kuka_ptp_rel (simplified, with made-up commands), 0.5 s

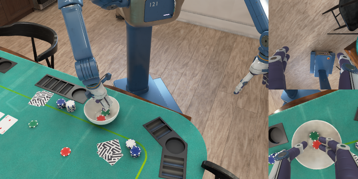R joints 138 36 92 155 55 143, 494 -386 85, -16 17 -97, 86 51 -6, 30, tips 0 -24 146, 12 23 147, -12 23 147. L joints 126 0 67 0 -59 90, 658 225 140, 0 0 -100, 0 -100 0, 126, tips 0 75 145, 12 -74 147, -12 -74 147. Torso joints 671. Camera 1214 -497 867, -67 24 -70, 33 94 1

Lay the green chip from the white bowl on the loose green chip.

R: PTP_REL {A1 -3.88, A2 -2.22, A3 0.31, A4 1.27, A5 -3.88, A6 0.08}
R: GRIP(29.9)
L: PTP_REL {A1 -0.02, A2 0.03, A3 -0.08, A4 -0.01, A5 -0.04, A6 -0.02}
